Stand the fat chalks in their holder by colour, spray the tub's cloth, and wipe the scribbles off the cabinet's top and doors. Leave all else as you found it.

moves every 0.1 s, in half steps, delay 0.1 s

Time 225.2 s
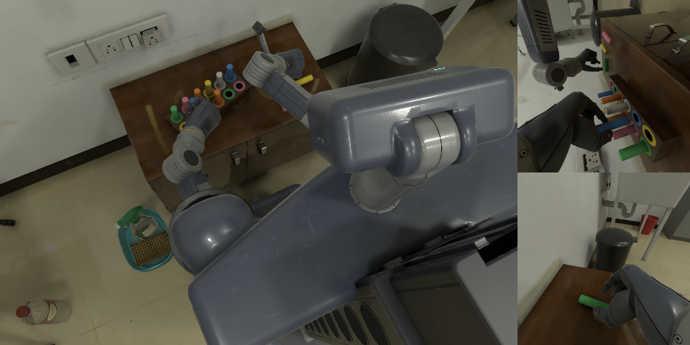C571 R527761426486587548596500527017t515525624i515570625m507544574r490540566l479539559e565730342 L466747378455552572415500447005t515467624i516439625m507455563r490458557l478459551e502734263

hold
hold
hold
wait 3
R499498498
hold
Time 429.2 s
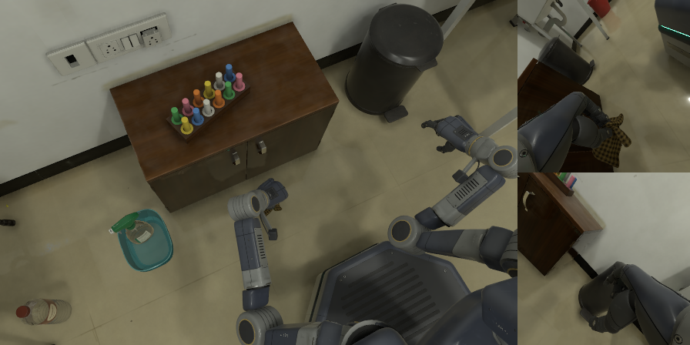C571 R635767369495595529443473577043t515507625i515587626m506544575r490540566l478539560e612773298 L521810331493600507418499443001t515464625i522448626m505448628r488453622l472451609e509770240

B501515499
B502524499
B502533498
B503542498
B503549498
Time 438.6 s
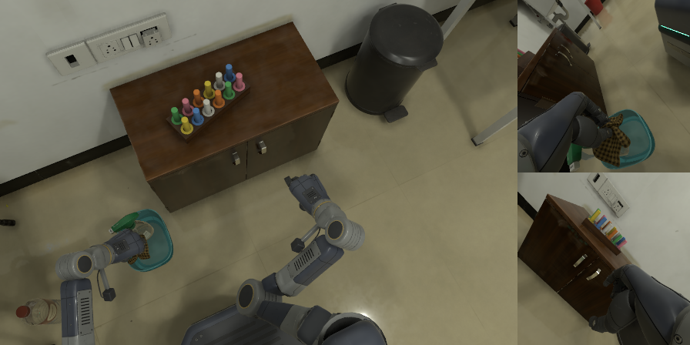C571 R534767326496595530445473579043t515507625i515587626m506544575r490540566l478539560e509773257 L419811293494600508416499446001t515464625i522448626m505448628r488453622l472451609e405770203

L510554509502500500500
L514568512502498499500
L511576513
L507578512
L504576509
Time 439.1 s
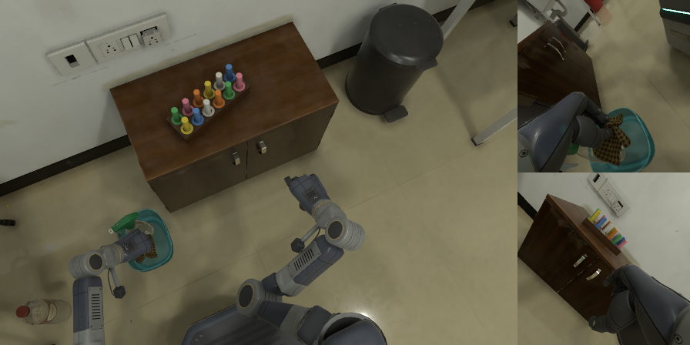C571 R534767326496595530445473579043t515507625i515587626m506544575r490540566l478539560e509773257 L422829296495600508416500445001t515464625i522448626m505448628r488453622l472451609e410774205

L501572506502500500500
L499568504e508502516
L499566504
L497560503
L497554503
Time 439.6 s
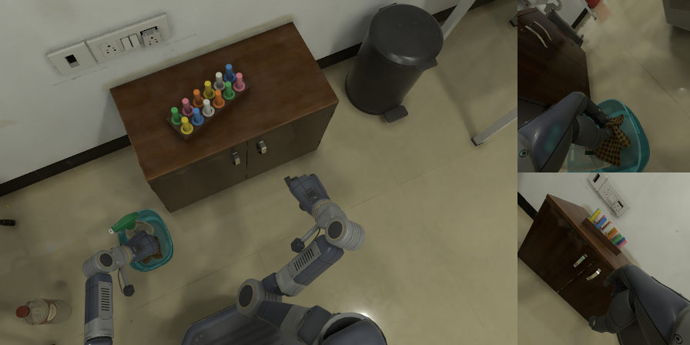C571 R534767326496595529445473579043t515507625i515587626m506544575r490540566l478539560e509773257 L422848297494599509416500445001t515464625i522448626m505448628r488453622l472451609e414775210

L500548502
L500542500
L500538500
L500534500
L500526500
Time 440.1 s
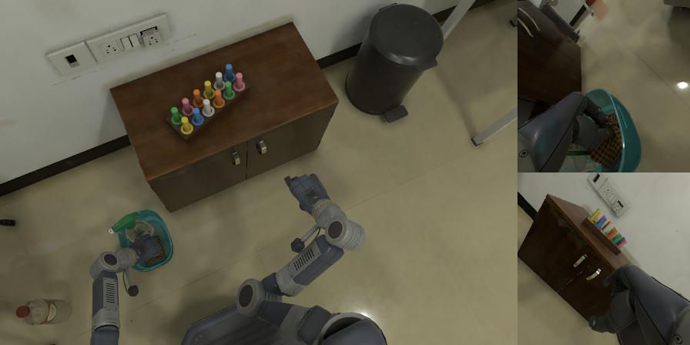C571 R534767326496595530445473579043t515507625i515587626m506544575r490540566l478539560e509773257 L422861298494599509416500445001t515464625i522448626m505448628r488453622l472451609e417774217

L500518500
hold
L500504498t505464482i497520490
Lt503476490i498510496m499505496r499493501l498493501
Lt501500498i499489501m498486500r499480502l497482502
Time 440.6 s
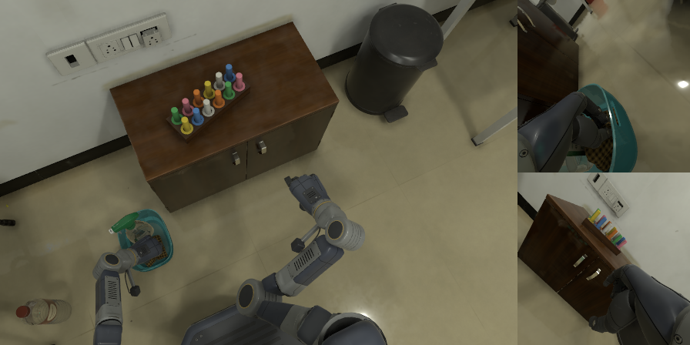C571 R534767326496595530445473579043t515507625i515587626m506544575r490540566l478539560e509773257 L422864298494599509416500445001t515464625i522448626m505448627r488453622l472451609e418774219

L500500498t500517500i499480500m499479499r499471501l499475500
Lt500522500i500480499m500482498r500480499l501482499
Li500484498m500484497r501491498l502490499
Lt500507500i500493499m500491499r501497499l502494499
Lm500497500
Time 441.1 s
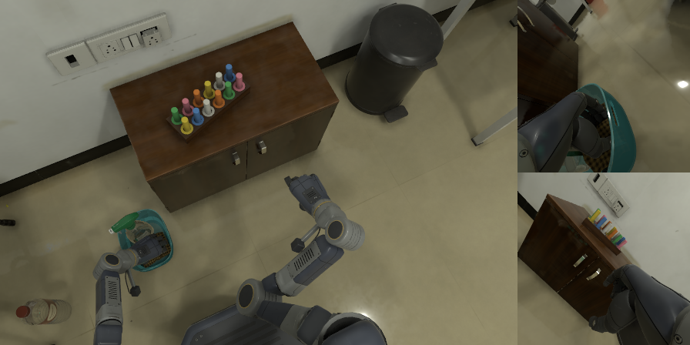C571 R534767326496595529445473579043t515507625i515587626m506544575r490540566l478539560e509773257 L422864298494599509416500445045t515483624i521424625m504422624r487425622l472424610e418774219

Lm500501501
hold
hold
L500488500
L500474500
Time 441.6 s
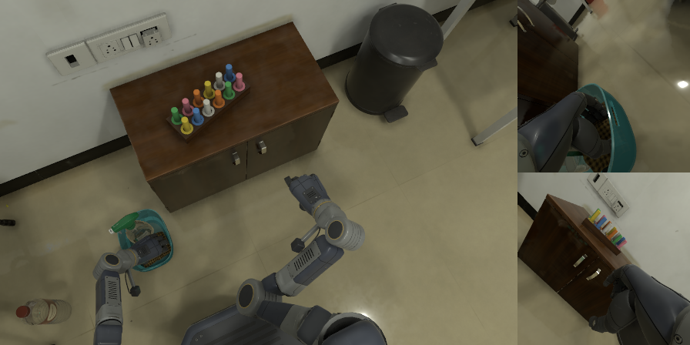C571 R534767326496595530445473579043t515507625i515587626m506544575r490540566l478539560e509773257 L422864298494599509416500445045t515483624i521423625m504423625r487424622l472421609e418774218

L500456498
L502440499e480500466
L503422497e476498463
L501410494e478498464
L504400493e480498466
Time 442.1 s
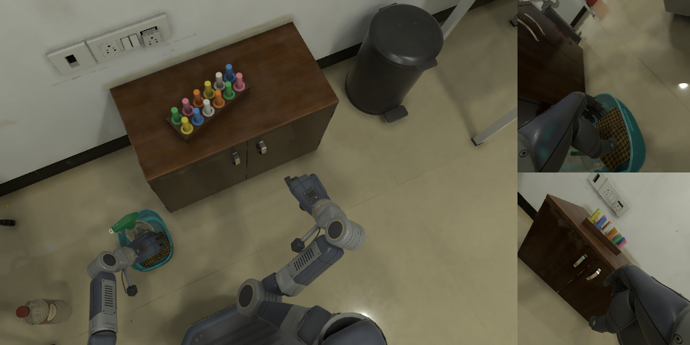C571 R534767326496595530445473579043t515507625i515587626m506544575r490540566l478539560e509773257 L422848297494599509416500445045t515483624i521423625m504423625r487424622l472421609e413775208

L504396493t500503500i500496500m500496500r500495500l500496500e480494474
L504398493e480490483
L503408495t500504500l500496500e480488491
L503428495i500498500r500498500
L501448496i500499500m500499500
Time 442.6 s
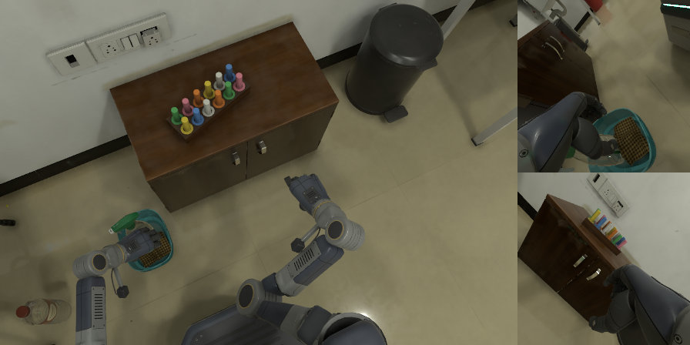C571 R534767326496595529445473579043t515507625i515587626m506544575r490540566l478539560e509773257 L423822296494599509416500445052t515487624i521420625m504419625r487419622l472417609e408773203

L502472499
hold
hold
hold
hold
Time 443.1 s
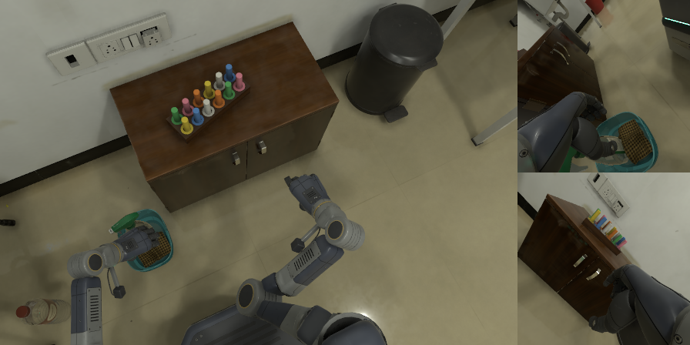C571 R534767326496595530445473579043t515507625i515587626m506544575r490540566l478539560e509773257 L423817295494599509416500445054t515488624i521419625m504419625r487418622l472416609e407772203

hold
hold
hold
L504482493
L508462483
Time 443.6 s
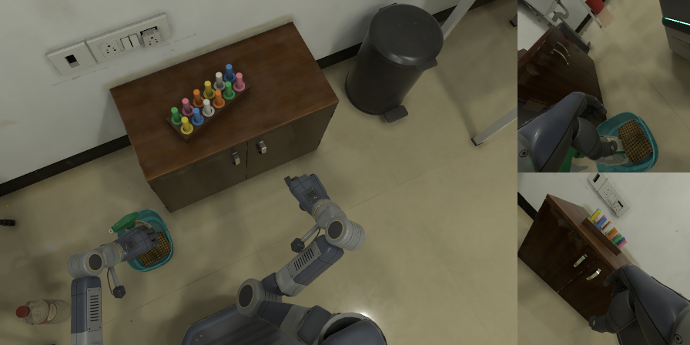C571 R534767326496595530445473579043t515507625i515587626m506544575r490540566l478539560e509773257 L423817295494599509416500445054t515488624i521419625m504419625r487418622l472416609e407772203

L513440474
L516426467
L518416461e486490482
L518418461e483486487
L514432468
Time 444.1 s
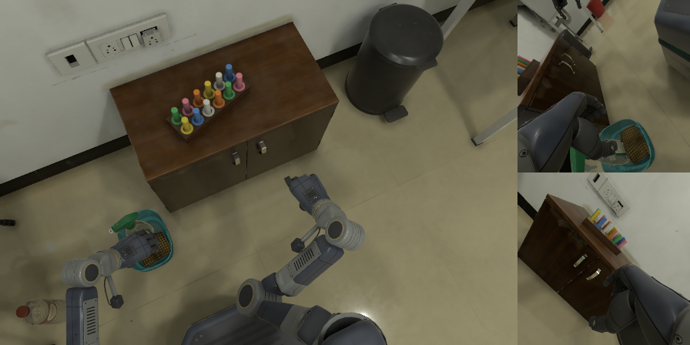C571 R534766326496595530445473579043t515507625i515587626m506544575r490540566l478539560e509773257 L427799287494599509416500445054t515488624i521419625m504419625r487418622l472416609e404771198

L512452478
L507474487
hold
L500498500
hold
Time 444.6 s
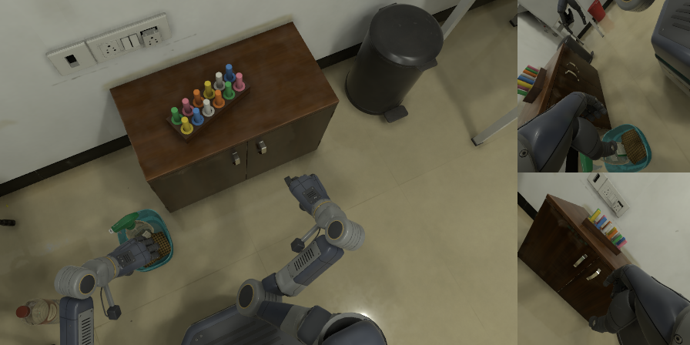C571 R534767326496595529445473579043t515507625i515587626m506544575r490540566l478539560e509773257 L429790283494599509416500445054t515488624i521419625m504419625r487418622l472416609e403770198

hold
hold
hold
hold
hold
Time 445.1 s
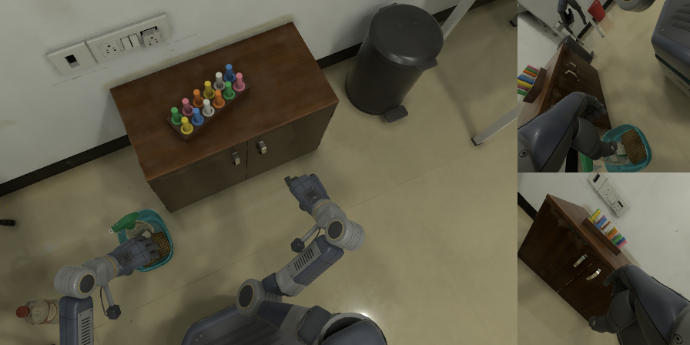C571 R534767326496595530445473579043t515507625i515587626m506544575r490540566l478539560e509773257 L429790283494599509416500445054t515488624i521419625m504419625r487418622l472416609e403770198

hold
hold
hold
hold
hold
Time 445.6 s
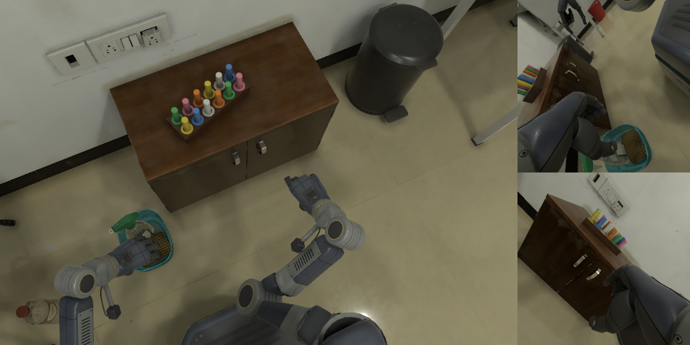C571 R534767326496595530445473579043t515507625i515587626m506544575r490540566l478539560e509773257 L429790283494599509416500445054t515488624i521419625m504419625r487418622l472416609e403770198

hold
hold
hold
hold
hold
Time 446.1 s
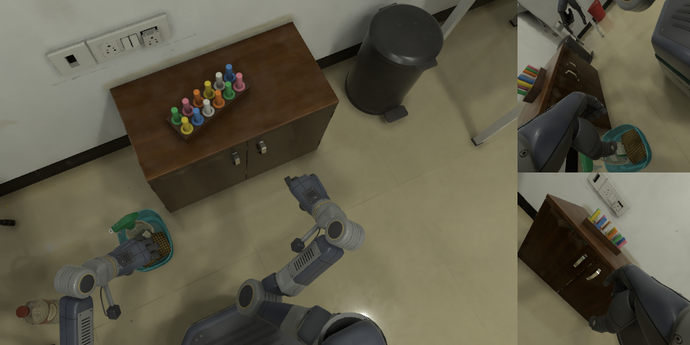C571 R534767326496595530445473579043t515507625i515587626m506544575r490540566l478539560e509773257 L429790283494599509416500445054t515488624i521419625m504419625r487418622l472416609e403770198

done
